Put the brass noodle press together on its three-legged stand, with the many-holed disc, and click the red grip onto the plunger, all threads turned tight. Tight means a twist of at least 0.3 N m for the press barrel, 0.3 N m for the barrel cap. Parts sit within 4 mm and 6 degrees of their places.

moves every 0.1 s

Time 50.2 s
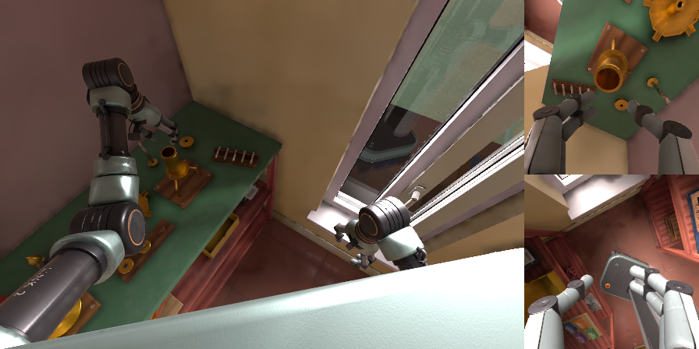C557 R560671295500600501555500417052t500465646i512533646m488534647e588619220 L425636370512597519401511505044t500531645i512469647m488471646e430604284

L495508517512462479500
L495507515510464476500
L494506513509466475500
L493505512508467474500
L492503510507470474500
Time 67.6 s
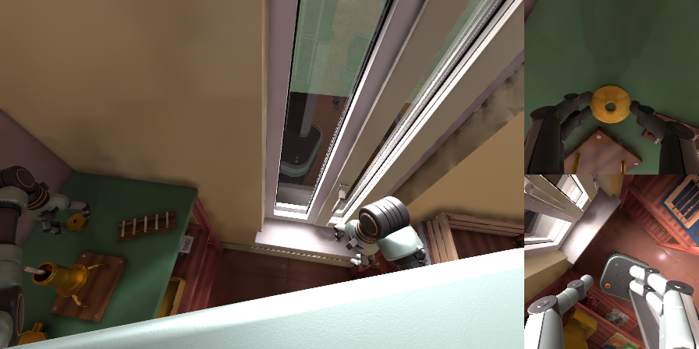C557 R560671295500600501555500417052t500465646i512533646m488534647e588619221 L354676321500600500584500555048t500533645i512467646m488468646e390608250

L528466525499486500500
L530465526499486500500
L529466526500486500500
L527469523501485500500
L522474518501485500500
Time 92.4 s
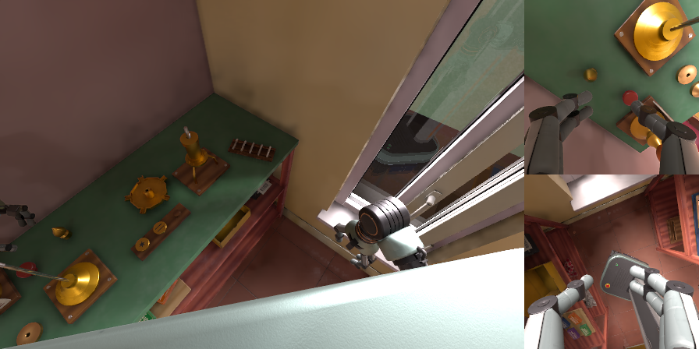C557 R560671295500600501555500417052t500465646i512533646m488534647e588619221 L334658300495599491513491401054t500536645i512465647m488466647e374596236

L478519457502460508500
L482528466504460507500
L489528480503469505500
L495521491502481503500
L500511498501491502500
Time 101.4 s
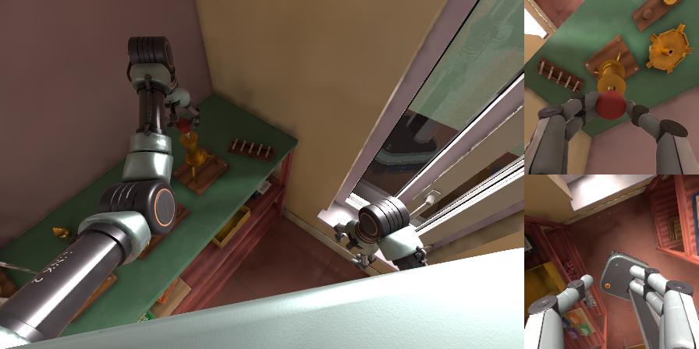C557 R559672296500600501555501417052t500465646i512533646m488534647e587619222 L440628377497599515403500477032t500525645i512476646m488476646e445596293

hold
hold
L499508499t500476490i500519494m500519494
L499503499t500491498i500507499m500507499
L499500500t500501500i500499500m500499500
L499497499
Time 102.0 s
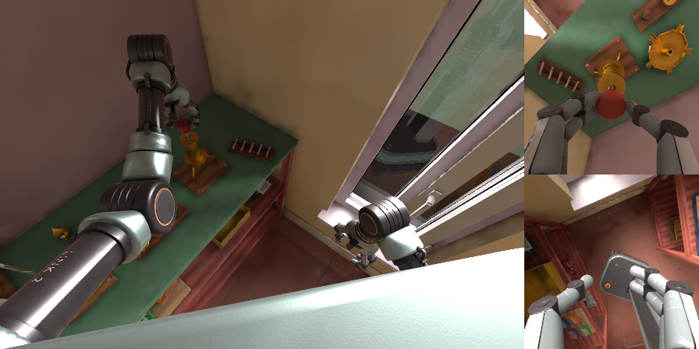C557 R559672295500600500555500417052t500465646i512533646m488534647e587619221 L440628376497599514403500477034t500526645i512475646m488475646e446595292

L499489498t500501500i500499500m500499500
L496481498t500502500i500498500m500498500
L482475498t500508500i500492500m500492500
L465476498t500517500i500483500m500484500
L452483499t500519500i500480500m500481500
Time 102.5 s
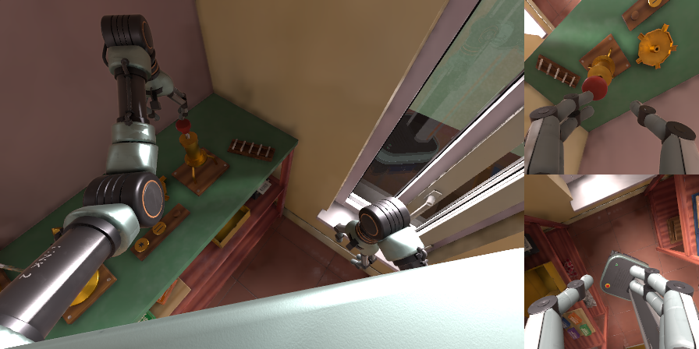C557 R559671295500600501555500417052t500465646i512533646m488534647e587619220 L431618375497599514403500478058t500538645i512463646m488464647e440592294

L449492498t500514500m500485500
L458497497
L473499497t500503500
L489499498i500499500
hold
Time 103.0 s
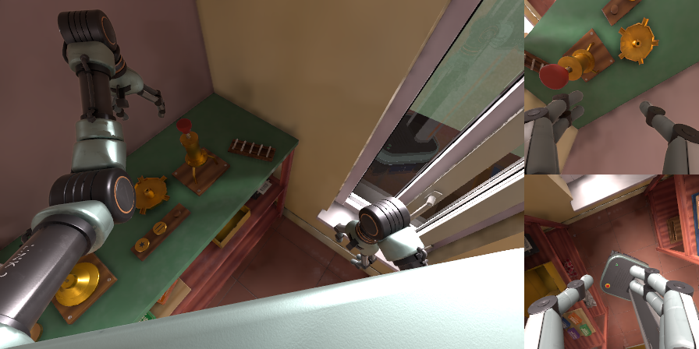C557 R560671295500600501555500417052t500465646i512533646m488534647e588619220 L416617375497599514403500478079t500549645i512452646m488453646e429591295

hold
hold
hold
L499499498
hold
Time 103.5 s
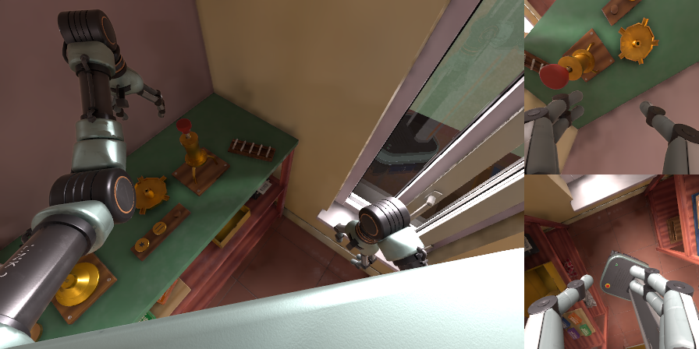C557 R560671295500600500555500417052t500465646i512533646m488534647e588619220 L416617375497599514403500478079t500549645i512452646m488452646e429591295

hold
hold
hold
hold
hold
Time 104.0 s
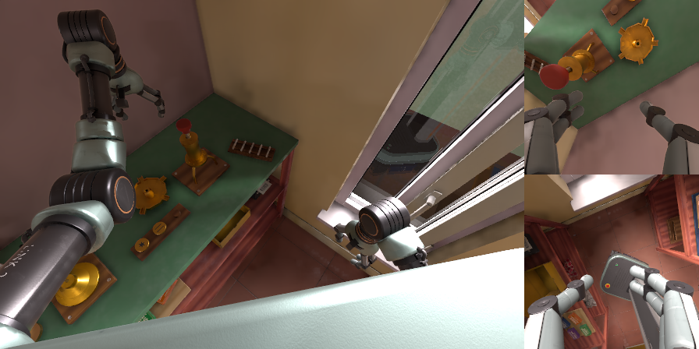C557 R560671295500600501555500417052t500465646i512533646m488534647e588619220 L416617375497599514403500478079t500549645i512452646m488452646e429591295

hold
hold
hold
hold
hold
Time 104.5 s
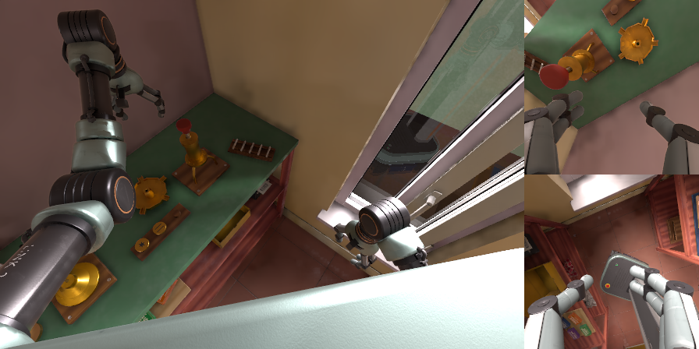C557 R560671295500600501555500417052t500465646i512533646m488534647e588619220 L416617375497599514403500478079t500549645i512452646m488452646e429591295

done
